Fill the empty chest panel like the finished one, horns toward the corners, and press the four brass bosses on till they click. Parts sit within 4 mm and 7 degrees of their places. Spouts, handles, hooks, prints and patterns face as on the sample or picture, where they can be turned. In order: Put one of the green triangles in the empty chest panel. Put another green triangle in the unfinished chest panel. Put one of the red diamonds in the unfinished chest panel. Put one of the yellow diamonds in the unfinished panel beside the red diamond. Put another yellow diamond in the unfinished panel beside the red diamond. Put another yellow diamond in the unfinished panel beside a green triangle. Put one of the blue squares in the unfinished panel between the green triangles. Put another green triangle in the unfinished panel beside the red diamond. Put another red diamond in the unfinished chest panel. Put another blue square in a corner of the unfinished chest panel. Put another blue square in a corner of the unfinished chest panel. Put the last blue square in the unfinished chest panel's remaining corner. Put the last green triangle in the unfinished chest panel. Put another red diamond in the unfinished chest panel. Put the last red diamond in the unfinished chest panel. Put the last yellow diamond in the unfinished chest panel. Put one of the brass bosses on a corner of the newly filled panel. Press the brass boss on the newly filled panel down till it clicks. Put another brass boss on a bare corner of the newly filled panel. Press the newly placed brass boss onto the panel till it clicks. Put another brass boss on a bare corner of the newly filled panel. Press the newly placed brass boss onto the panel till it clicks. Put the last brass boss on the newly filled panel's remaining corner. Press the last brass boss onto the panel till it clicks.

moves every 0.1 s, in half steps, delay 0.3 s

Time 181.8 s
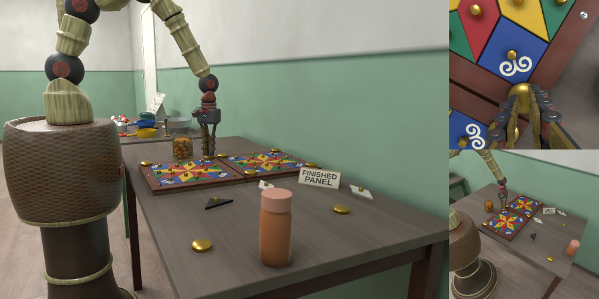C513 R487573577500600500419500559013e431417562

R499480498
R496454498
R495430497
R495414497
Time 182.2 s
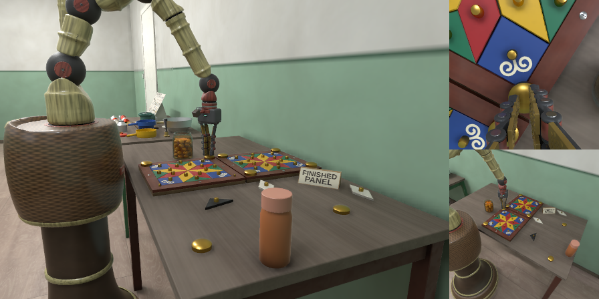C513 R488572577500600500419500559013e430416561

R497410497
R499418498
R502434499
R502454499
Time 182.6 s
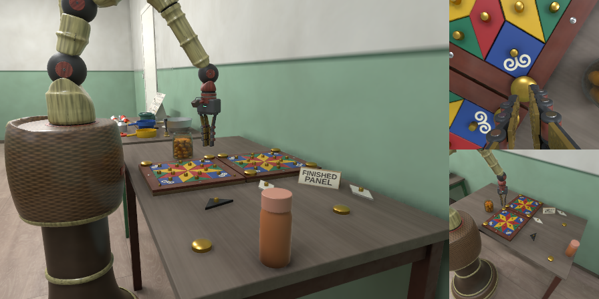C513 R487558577501600500419501559013e420407559

R499472498
R499484498
hold
R497498497
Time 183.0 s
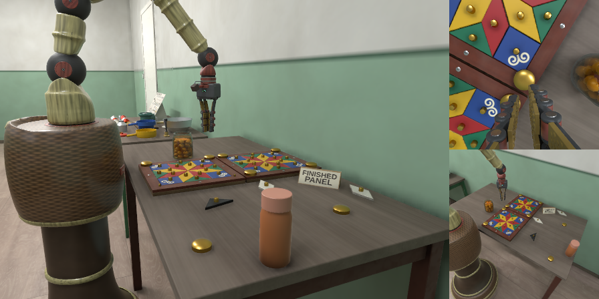C513 R487546577500600500419500559013e415402557

hold
hold
hold
hold
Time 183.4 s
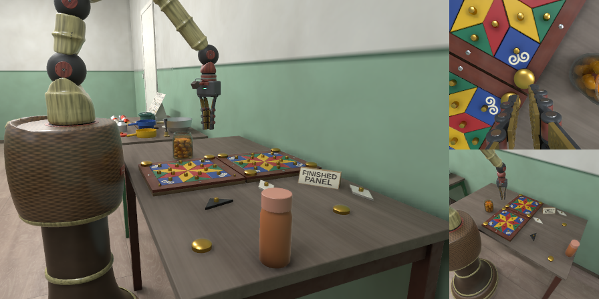C513 R487545577500600500419500559013e415402557

hold
R497496497
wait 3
B501497500
B504488500
B508475500
B512462500
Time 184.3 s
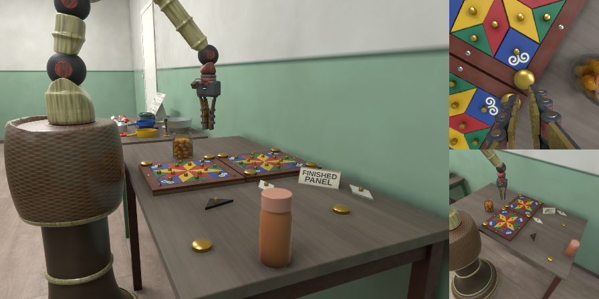C513 R487545576500600500419500559013e415402557

R501498489 B515451501
B518443501
B519439500
B519439500
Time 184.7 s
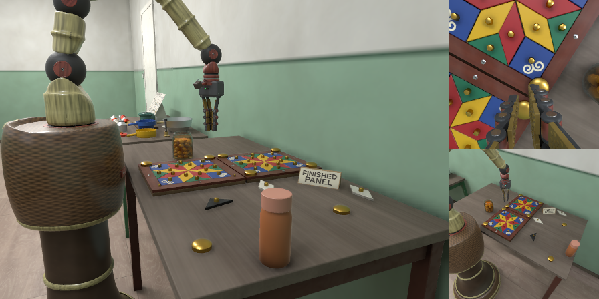C513 R493545562500600500419500559013e421402542

B518443500
B516449500
B513459500
B509470500
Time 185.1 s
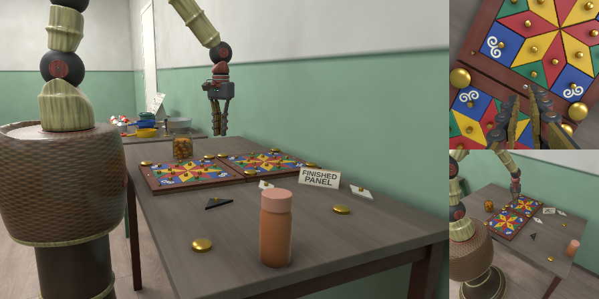C513 R502545537500600500419500559013e430402519

B505484500
hold
hold
hold
